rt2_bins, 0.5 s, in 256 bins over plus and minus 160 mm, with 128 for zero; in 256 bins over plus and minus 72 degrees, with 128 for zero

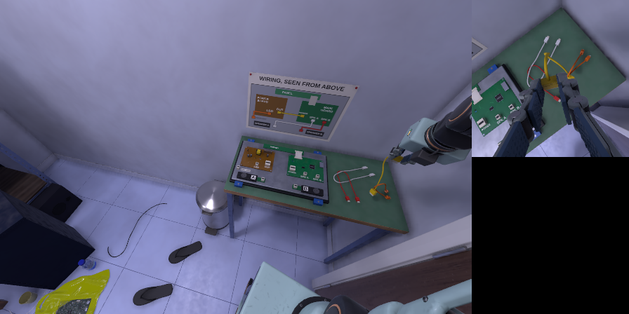R 537 -65 308, 52 -6 -85, -12 -99 0, 21. Base. Camera -14 174 741, 54 32 -78, 51 -86 0

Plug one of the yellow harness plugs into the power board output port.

0 147 122 167 127 124 127 255 128 128 128
